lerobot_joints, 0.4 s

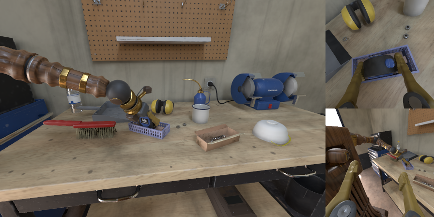R joints 132 18 5 103 -123 86 -125, 402 -97 297, -30 95 -7, 88 25 -41, 100. L joints 64 73 92 107 29 46 73, 532 424 58, 68 12 -72, 18 -98 0, 71. Torso joints 509. Camera 165 57 294, 74 58 -34, 61 -79 -1
{"right_j1.pos": 131.5, "right_j2.pos": 17.8, "right_j3.pos": 5.4, "right_j4.pos": 103.4, "right_j5.pos": -123.3, "right_j6.pos": 86.3, "right_j7.pos": -125.4, "right_grip.pos": 100, "left_j1.pos": 63.5, "left_j2.pos": 73.1, "left_j3.pos": 91.9, "left_j4.pos": 106.9, "left_j5.pos": 29.4, "left_j6.pos": 45.5, "left_j7.pos": 72.9, "left_grip.pos": 71, "t1.pos": 508.8}

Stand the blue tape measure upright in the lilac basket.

{"right_j1.pos": 131.5, "right_j2.pos": 17.8, "right_j3.pos": 5.4, "right_j4.pos": 103.3, "right_j5.pos": -123.3, "right_j6.pos": 86.3, "right_j7.pos": -125.4, "right_grip.pos": 100, "left_j1.pos": 63.5, "left_j2.pos": 73.0, "left_j3.pos": 91.9, "left_j4.pos": 106.8, "left_j5.pos": 29.5, "left_j6.pos": 45.4, "left_j7.pos": 72.8, "left_grip.pos": 97, "t1.pos": 508.9}
